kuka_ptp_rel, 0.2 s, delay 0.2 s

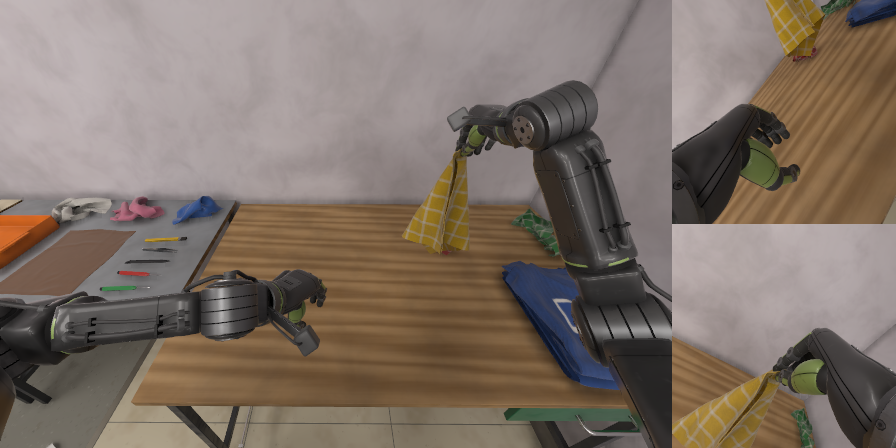R joints 68 32 -24 97 25 -86 27, 652 -270 1207, 51 -4 -86, 86 -8 51, 0, tips 14 46 124, 23 55 127, 4 44 123, -12 47 121, -28 49 109. L joints 72 44 -82 132 36 -71 62, 435 53 954, 16 -8 -98, -85 49 -18, 40, tips 15 -20 124, 21 -74 125, 4 -74 125, -13 -75 122, -28 -77 109. Torso joints 423. Base. Head 0 36. Camera 126 0 1407, 80 0 -60, 0 -100 0

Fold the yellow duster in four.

R: PTP_REL {A1 0.04, A2 -1.25, A3 -0.46, A4 2.44, A5 0.45, A6 -1.79, A7 0.65}
L: PTP_REL {A1 -2.52, A2 2.47, A3 0.19, A4 2.31, A5 -5.99, A6 2.23, A7 1.35}
L: GRIP(49.3)
L: SET_thumb({thumb_x 0.0, thumb_y 1.0, thumb_z 0.0})
L: SET_index({index_x 0.0, index_y -1.0, index_z 0.0})
L: SET_middle({middle_x 0.0, middle_y -1.0, middle_z 0.0})
L: SET_ring({ring_x 0.0, ring_y -1.5, ring_z 0.0})
L: SET_little({little_x 0.0, little_y -1.5, little_z 0.0})
